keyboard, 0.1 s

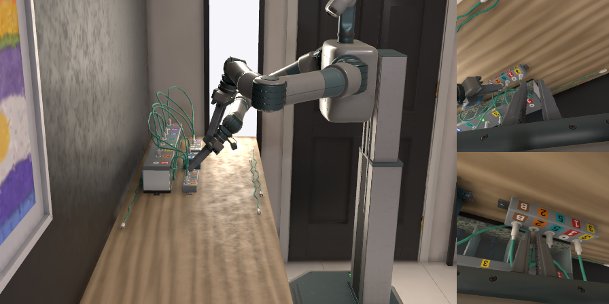R -157 767 2308, -69 70 -19, 27 0 -96, 10. L -57 548 2086, -32 94 11, -33 0 -94, 22. Base. Camera 827, 0 29 96, 100 -1 0

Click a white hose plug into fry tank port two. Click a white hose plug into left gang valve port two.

R> x10
